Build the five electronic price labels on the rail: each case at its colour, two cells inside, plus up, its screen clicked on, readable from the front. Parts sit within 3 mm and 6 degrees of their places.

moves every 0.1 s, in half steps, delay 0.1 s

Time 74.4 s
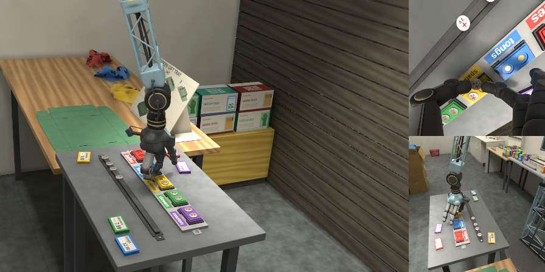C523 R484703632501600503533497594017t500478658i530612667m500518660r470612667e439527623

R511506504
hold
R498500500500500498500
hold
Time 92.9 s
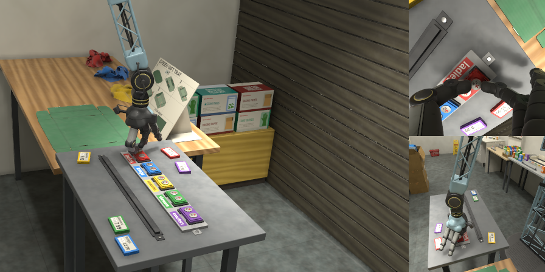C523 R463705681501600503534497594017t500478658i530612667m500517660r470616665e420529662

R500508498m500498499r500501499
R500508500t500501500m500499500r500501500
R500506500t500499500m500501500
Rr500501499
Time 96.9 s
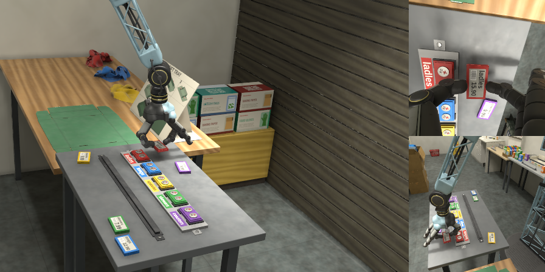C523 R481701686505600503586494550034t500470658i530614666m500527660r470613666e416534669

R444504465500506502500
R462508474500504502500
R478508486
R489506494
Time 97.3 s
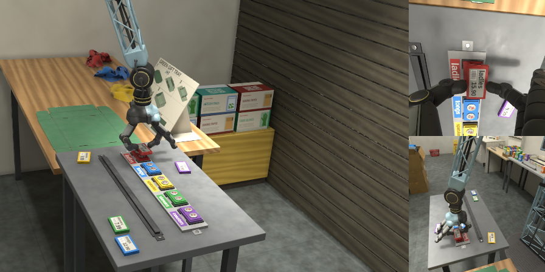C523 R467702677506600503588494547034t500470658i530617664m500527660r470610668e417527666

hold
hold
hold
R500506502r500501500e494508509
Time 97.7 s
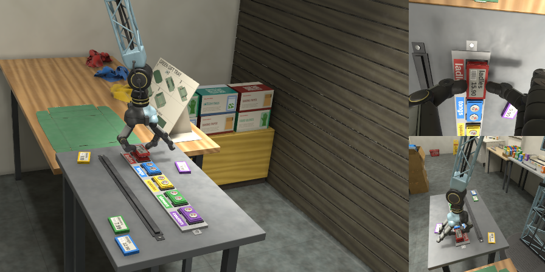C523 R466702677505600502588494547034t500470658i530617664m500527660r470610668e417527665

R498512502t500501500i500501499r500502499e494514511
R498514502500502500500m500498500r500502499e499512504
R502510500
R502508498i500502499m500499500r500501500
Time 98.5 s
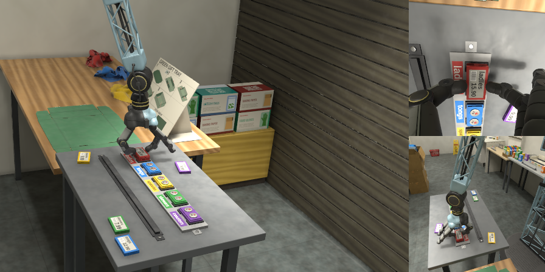C523 R466705677505600502589494546034t500470657i530616664m500527660r470612667e417530667

R500486502497498507500m500502500
R499486504497498507500i500504497m500502500r500506495
R500492500t500503501i500508493m500498500r500513489
R502496498t500506501m500494500
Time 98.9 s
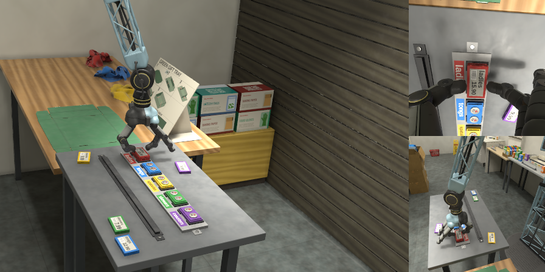C523 R466703677501600501588499547038t500468657i530618663m500529660r470612667e415530669

R502496500t500510500m500490500
R502498502t500511500m500489500r500503498
R502502502t500509500m500489500
R500506500t500508500m500495500
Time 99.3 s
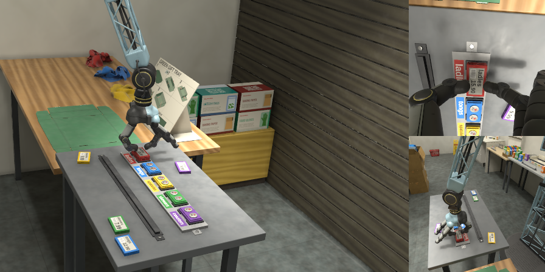C523 R466702677501600500588499547021t500477658i530622660m500521660r470624657e415530669

R500508500t500496499m500499499
R500510500t500497499i500501499m500498499r500497503
R500512500t500500499i500503497m500498500r500500499
R498516498t500505500
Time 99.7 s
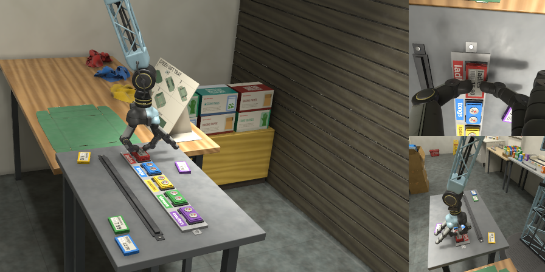C523 R466704677501600500588499547012t500480658i530622660m500515660r470625657e415531669

R498522498t500501500m500500501r500501499
R496532497i500502498m500499500r500502499
R496540497i500501499r500501499
R496538497t500500502i500501499
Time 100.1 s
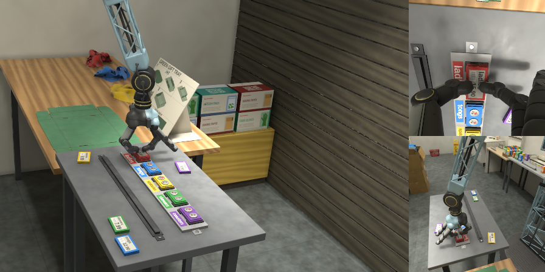C523 R466705677501600500588499547010t500480655i530621660m500514658r470622660e415533669

Ri500501499r500497502
hold
Rr500497502
R496532497i500504497
R498520498t500498504i500505496m500502504r500501499
R500508500t500494504i500505496m500508504r500504497
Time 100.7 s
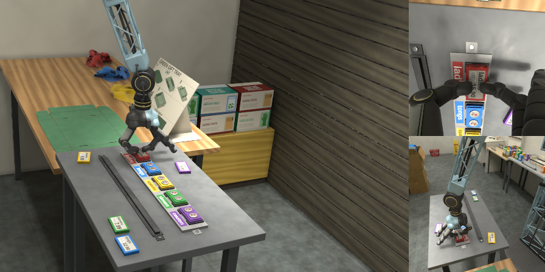C523 R466706677501600500588499547011t500480654i530619662m500515656r470618662e416533669

R502498500t500491504i500504497m500512503r500506495
R502486500t500490504m500514503r500505496
R500478500t500490504m500512503
R494476499500502498500t500495501m500504501
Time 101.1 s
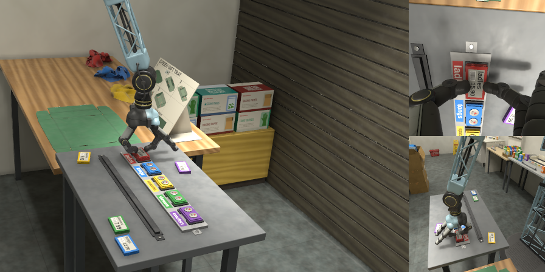C523 R466704677500600500588500547027t500474657i530624658m500524659r470623658e415531669

R469486494500508498500t500499500
R443494491500514498500m500499500
R418500484500518498500t500498500m500502500
R402500481500518498500t500497500m500503500
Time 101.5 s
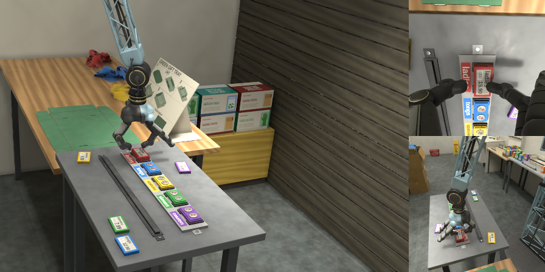C523 R462701677502600501590498543035t500470658i530624658m500528660r470625657e414525669

R398500480500516498500
R396500482500516498500
R396500482500518500500
R398502480500518500500
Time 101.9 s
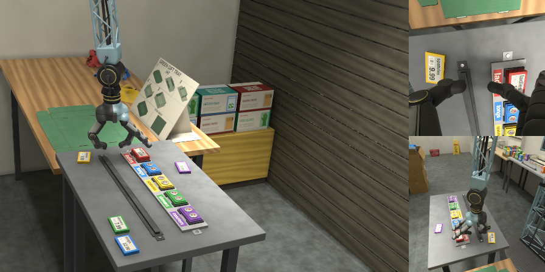C523 R438701673504600501595496529040t500468658i530624658m500531660r470625657e414518665

R412512483500518500500
R429522486500516500500e533522466
R457526492500510500500e527528475
R480522496
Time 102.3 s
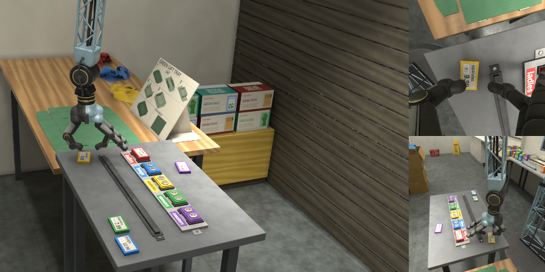C523 R421703669505600501598495518040t500467658i530624658m500531660r470625657e420519658

R492514498
hold
hold
hold
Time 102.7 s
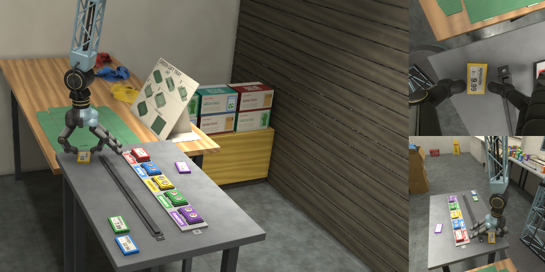C523 R416706669506600500599494515040t500467658i530623658m500531660r470625657e422523657

R502510500
R502518502
R502518502
R502514500t500504500m500498500
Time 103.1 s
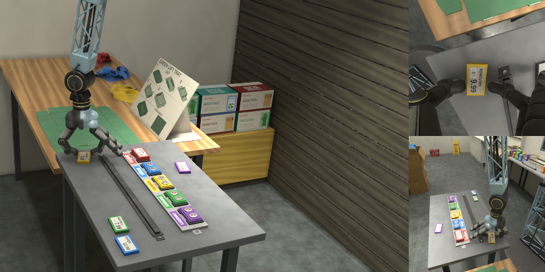C523 R416708669505600500599495515040t500467658i530623658m500531660r470625657e422525657

R500508500t500507500m500495500
R498506500t500506500m500495500
Rm500495500
Rt500499499m500498499r500499501
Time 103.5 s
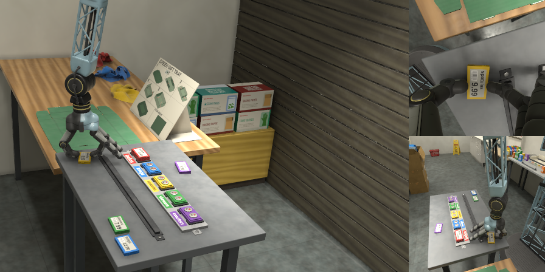C523 R417710669505600501599495515034t500471658i530623658m500529660r470625657e423527657

Rt500500499i500498502m500496498r500495505
R500500500i500496503r500493506
R500492498i500495504r500493506
R503480496500498500500m500497499
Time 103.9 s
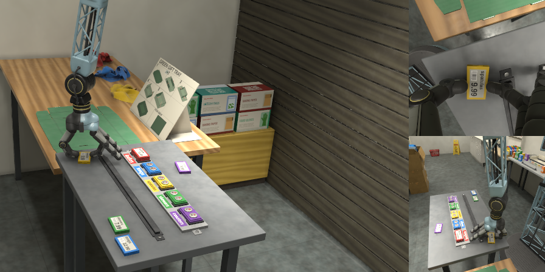C523 R417710669505600501599495515034t500471658i530620661m500528660r470619662e423527657

R516462493500494500500i500494504r500496503
R531452486500492500500
R557462470500490500500i500494504
R580482456500490500500i500496503r500497502
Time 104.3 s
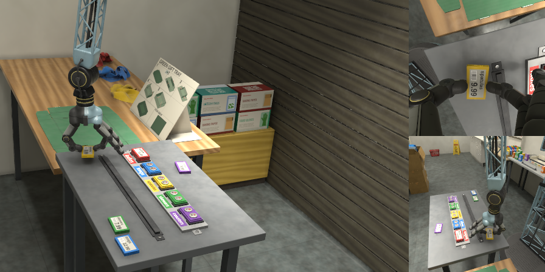C523 R421702667506600501598494519034t500470658i530614665m500528660r470615665e421519656

R593494451500490500500
R595498453500488500500
R593498453500488500500t500502499r500498501
R593500453500490500500
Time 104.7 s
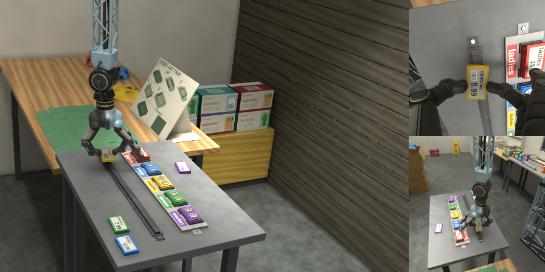C523 R439701658505600501596495527034t500470658i530611668m500528660r470612667e425517649

R593500451500490500500
R593500453500490498500
R593500451500490498500
R591500452500490500500
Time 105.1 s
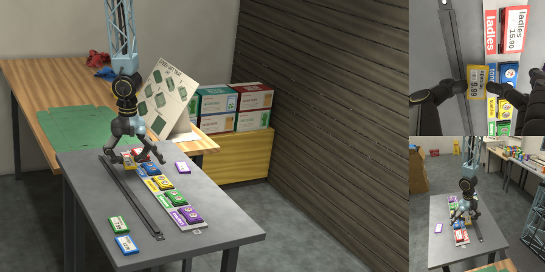C523 R461701646505600502593495535034t500470658i530611668m500528660r470611667e429519641

R593500451500490500500e517520473
R590498454500488498500e517522473
R581500459500488498500e519522467
R568504464500490498500
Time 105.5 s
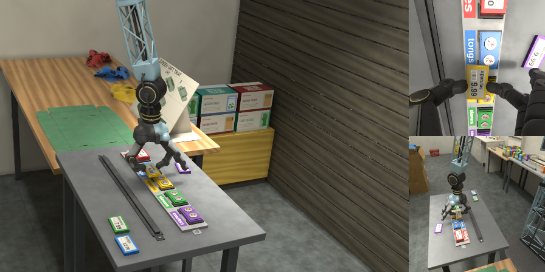C523 R481701636505600502590495543034t500470658i530611668m500528660r470611667e434524635

R548506475
R527506487
R511504496
R502502498
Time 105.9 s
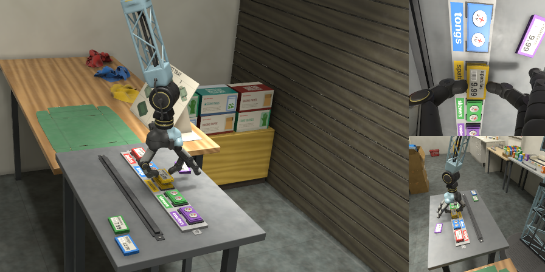C523 R490702631505600502588495546034t500470658i530611668m500528660r470611667e437528630

hold
hold
R498502498
R497506495t500501500i500501499
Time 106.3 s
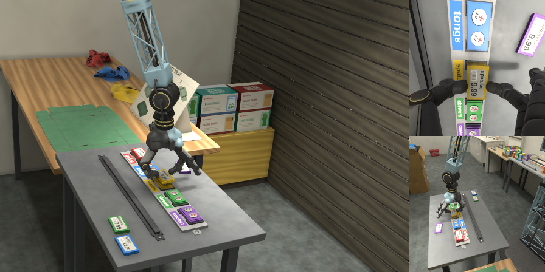C523 R490702631505600502589494546034t500470658i530611668m500528660r470611667e437529630

R496508497i500502499m500498500r500502499
R500508500500498500500i500503498r500503498
R500510500i500503498r500503498
R500510500m500499500
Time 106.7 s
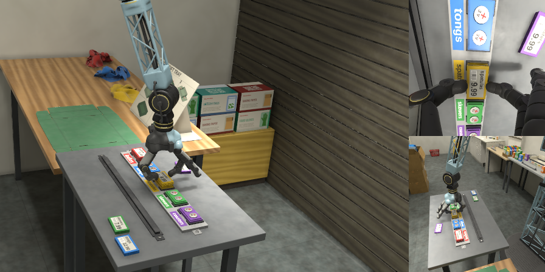C523 R490704630505600502588494547034t500470658i530613666m500527660r470613666e437530629

R500508500t500501500i500499500r500499500
Rt500499500i500499501m500500499r500498501
Ri500499501m500501500r500499501
R500500500500500502500t500498500m500502500
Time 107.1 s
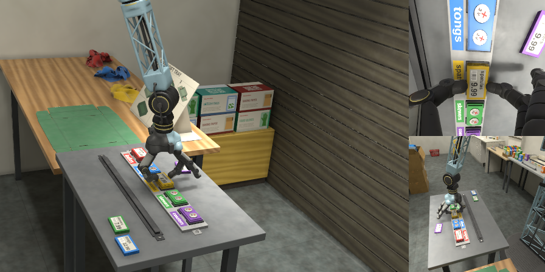C523 R490705630505600502588494547034t500470658i530613666m500528660r470612666e437531629

R500492502497500506500t500498500
R500486502497502507500t500498500i500501499m500502500r500501499
R500488502497502506500i500506495r500506495
R500492500t500503500i500512490m500498500r500512490
